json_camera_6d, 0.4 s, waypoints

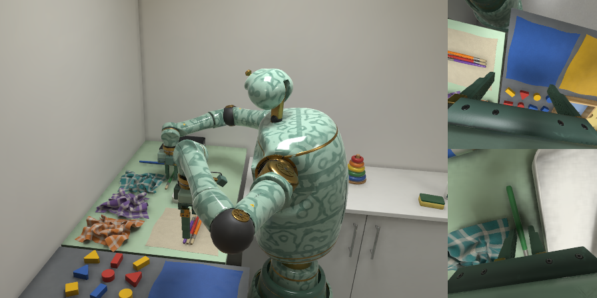R -232 122 1783, -3 91 41, 99 7 -8, 25. L -93 208 1142, -3 91 40, -14 40 -91, 110. Base. Camera 857, 3 -91 -40
{"right": {"position": [-0.232, 0.122, 1.783], "rotation": [0.105, -0.401, 0.910, 0.994, 0.069, -0.084], "gripper": 0.025}, "left": {"position": [-0.093, 0.208, 1.142], "rotation": [0.989, 0.085, -0.120, -0.144, 0.397, -0.907], "gripper": 0.110}, "base": [0.000, 0.000, 0.000]}

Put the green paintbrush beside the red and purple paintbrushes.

{"right": {"position": [-0.232, 0.131, 1.786], "rotation": [0.105, -0.401, 0.910, 0.994, 0.070, -0.084], "gripper": 0.025}, "left": {"position": [-0.093, 0.208, 1.142], "rotation": [0.989, 0.086, -0.120, -0.144, 0.396, -0.907], "gripper": 0.110}, "base": [0.000, 0.000, 0.000]}
